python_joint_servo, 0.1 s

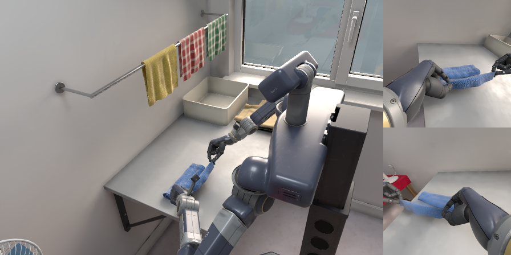R joints 78 92 -130 115 46 7 84, 407 -159 866, -1 75 -66, 100 4 3, 0, tips 16 40 123, 16 55 124, 6 45 63, -10 43 56, -22 42 51. L joints 73 69 -119 119 37 -20 84, 409 63 864, -3 -74 -67, -100 6 -3, 0, tips 16 -40 123, 16 -55 124, 6 -45 63, -10 -43 56, -22 -42 51. Torso joints 520. Base. Camera -112 825 1808, 44 -70 -56, -87 -49 -7
right.servo_j([1.360, 1.608, -2.275, 2.010, 0.803, 0.122, 1.474])
right.gripper.move(0.000)
right.move_thumb(0.016, 0.040, 0.123)
right.move_index(0.016, 0.055, 0.124)
right.move_middle(0.006, 0.045, 0.063)
right.move_ring(-0.010, 0.043, 0.056)
right.move_little(-0.022, 0.042, 0.051)
left.servo_j([1.267, 1.210, -2.070, 2.078, 0.639, -0.345, 1.469])
left.gripper.move(0.000)
left.move_thumb(0.016, -0.040, 0.123)
left.move_index(0.016, -0.055, 0.124)
left.move_middle(0.006, -0.045, 0.063)
left.move_ring(-0.010, -0.043, 0.056)
left.move_little(-0.022, -0.042, 0.051)
torso.move(0.520)
base.move(0.000, 0.000, 0.000)

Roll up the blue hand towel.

right.servo_j([1.312, 1.716, -2.287, 1.980, 0.799, 0.283, 1.606])
right.move_thumb(0.019, 0.071, 0.107)
right.move_index(0.022, 0.026, 0.108)
right.move_little(-0.021, 0.042, 0.051)
left.servo_j([1.228, 1.345, -2.056, 2.057, 0.778, -0.174, 1.477])
left.move_thumb(0.020, -0.070, 0.107)
left.move_index(0.023, -0.026, 0.108)
left.move_ring(-0.010, -0.044, 0.056)
torso.move(0.519)
